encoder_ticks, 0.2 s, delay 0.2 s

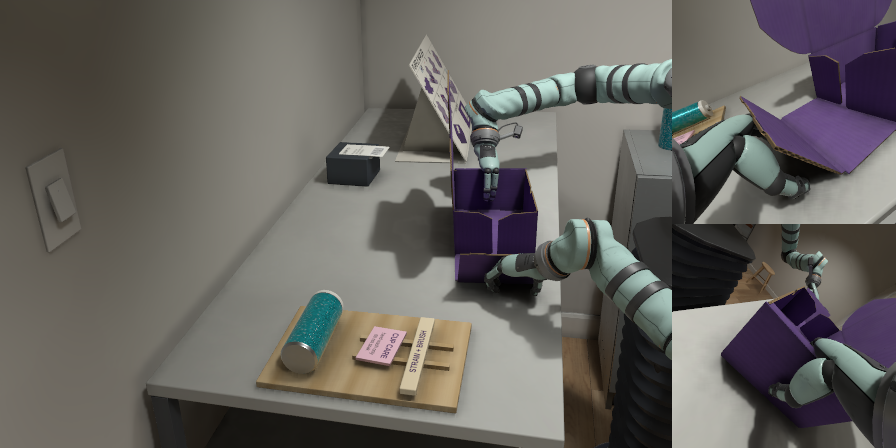R joints 59 66 -52 96 137 -77 -42, 476 -194 37, -1 8 -100, -8 99 8, 4, tips 13 30 104, 16 46 104, 4 47 103. L joints 13 53 -16 135 61 -72 75, 416 176 18, 4 -47 -88, -99 7 -8, 52, tips 12 -7 104, 18 -72 105, 4 -72 106. Torso joints 223. Base. Camera 435 1306 666, 23 -88 -42, -97 -23 -5
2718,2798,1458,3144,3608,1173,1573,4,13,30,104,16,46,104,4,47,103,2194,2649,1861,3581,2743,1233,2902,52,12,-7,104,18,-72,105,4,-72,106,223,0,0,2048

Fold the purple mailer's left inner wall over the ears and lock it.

2717,2798,1460,3143,3611,1173,1569,0,16,53,94,17,33,98,3,43,101,2225,2625,1832,3586,2726,1202,2926,52,12,-7,104,18,-72,105,4,-72,106,223,0,0,2048
